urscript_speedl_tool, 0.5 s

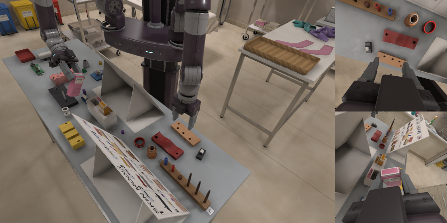R -367 520 728, 56 54 -63, -35 -53 -77, 49. L 95 586 553, -1 100 0, -77 0 64, 66. Base. Camera 1611, 4 69 72, 100 -6 0

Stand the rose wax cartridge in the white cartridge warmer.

speedl(in_tool([0.021, -0.018, 0.049, 0.92, 0.53, -0.23]), a=5) # right
rq_move(148) # right
speedl(in_tool([0.000, 0.000, 0.000, 0.00, 0.00, 0.00]), a=5) # left
rq_move(76) # left
set_base([0.000, 0.000, 0.000])
